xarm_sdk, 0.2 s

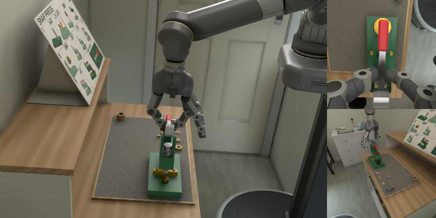R 501 450 972, 0 -5 -100, -99 -15 1, 6, tips 0 -16 176, 30 95 177, 0 14 177, -30 94 176. Camera 389 1464 1546, 11 -88 -46, -98 -17 7
arm.set_servo_cartesian([501.2, 450.4, 971.6, 179.7, -2.9, -81.4])
arm.set_gripper_position(36)
arm.move_thumb(0.0, -16.0, 175.6)
arm.move_index(30.3, 94.9, 176.5)
arm.move_middle(0.0, 13.7, 176.9)
arm.move_ring(-30.3, 94.5, 176.5)

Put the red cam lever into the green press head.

arm.set_servo_cartesian([500.7, 450.0, 970.8, 179.7, -2.9, -81.4])
arm.set_gripper_position(0)
arm.move_thumb(0.0, -4.9, 171.3)
arm.move_index(30.3, 94.8, 176.6)
arm.move_middle(0.0, -4.2, 169.0)
arm.move_ring(-30.3, 94.4, 176.5)
